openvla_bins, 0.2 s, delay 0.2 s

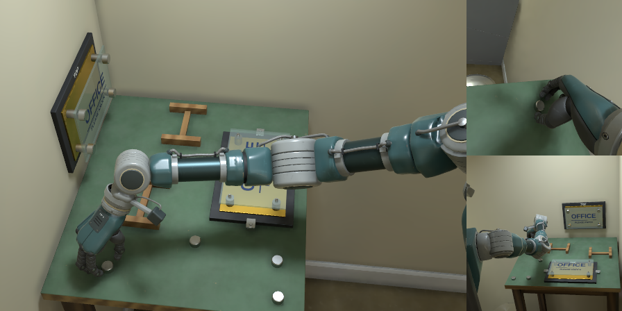R -264 223 1214, 0 68 73, -75 48 -45, 35, tips 15 21 125, 24 70 126, 6 72 126, -10 40 66, -21 39 59. Base. Camera 1919, 1 -68 -73

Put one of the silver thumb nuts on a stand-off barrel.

128 128 129 128 128 128 53 128 130 128 128 125 128 128 126 128 128 128 128 128 128 128 128 128 128
